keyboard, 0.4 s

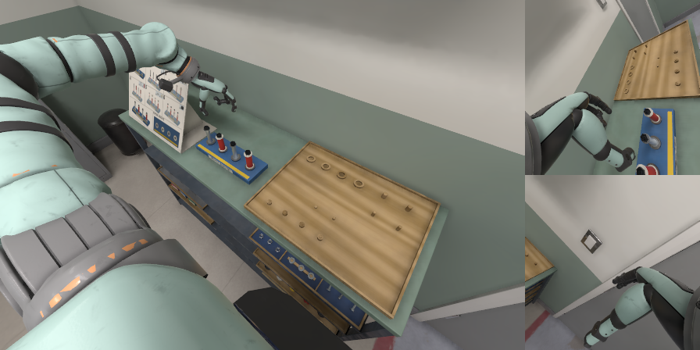R 506 74 -24, 0 100 0, 64 0 76, 81, tips 13 -10 103, 18 89 104, 3 90 105. L -143 354 530, 0 100 -1, -99 0 -15, 45, tips 13 0 101, 12 -78 102, 5 -37 62. Base. Head 40 47. Camera 581, -4 77 63, 100 6 0

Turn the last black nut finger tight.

L> a16 r2 w9 q8 x1
